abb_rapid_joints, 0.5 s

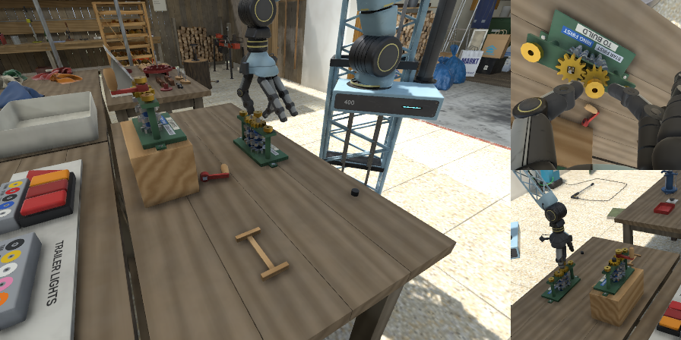R joints 48 12 5 128 -2 39 -115, 405 -327 163, 0 0 -100, 29 96 0, 36, tips 0 -31 175, 30 115 165, 0 28 178, -30 115 165. Torso joints 450. Base. Camera 1179 -36 436, -79 -31 -52, -36 93 -2
MoveAbsJ [48.0,12.4,5.0,128.2,-1.7,39.4,-114.8], vmax, fine, tool0;
g_MoveTo 36.3;
Set_thumb [0.0,-31.2,175.5];
Set_index [30.3,115.5,164.9];
Set_middle [0.0,28.4,177.6];
Set_ring [-30.3,115.0,164.7];
Set_torso [449.8];
Set_base [0.0,0.0,0.0];

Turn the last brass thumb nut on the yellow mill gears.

MoveAbsJ [54.3,12.6,12.1,128.2,-4.1,39.5,-156.6], vmax, fine, tool0;
g_MoveTo 36.6;
Set_thumb [0.0,-31.6,175.4];
Set_index [30.3,124.8,157.4];
Set_middle [0.0,28.2,177.5];
Set_ring [-30.3,124.2,157.2];
